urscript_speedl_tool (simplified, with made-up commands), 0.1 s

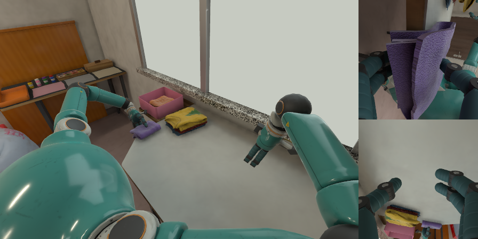R 225 463 445, -13 94 31, -65 15 -74, 49, tips 0 -34 145, 12 32 147, -12 33 147. L -239 603 816, 59 35 -73, 23 -94 -27, 58, tips 0 38 145, 12 -37 147, -12 -37 147. Base. Camera 598, -4 56 83, 100 8 0

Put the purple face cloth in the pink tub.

right: speedl(in_tool([0.000, 0.000, 0.000, 0.00, 0.00, 0.00]), a=5)
right: rq_move(155)
right: set_thumb([0.000, 0.000, 0.000])
right: set_index([0.000, 0.000, 0.000])
right: set_middle([0.000, 0.000, 0.000])
left: speedl(in_tool([0.000, 0.016, -0.007, 0.20, 0.00, 0.00]), a=5)
left: rq_move(146)
left: set_thumb([0.000, -0.042, 0.000])
left: set_index([0.000, 0.034, 0.000])
left: set_middle([0.000, 0.019, 0.000])
set_base([0.000, 0.000, 0.00])
